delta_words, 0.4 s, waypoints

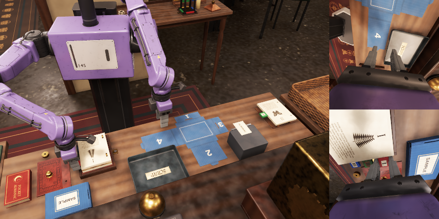R -346 811 541, 0 100 0, 34 0 -94, 27. L -11 696 666, 1 100 0, 34 0 -94, 39. Base. Camera 869, 0 69 72, 100 0 0

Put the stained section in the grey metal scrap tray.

R up 14 close 27 B500500500
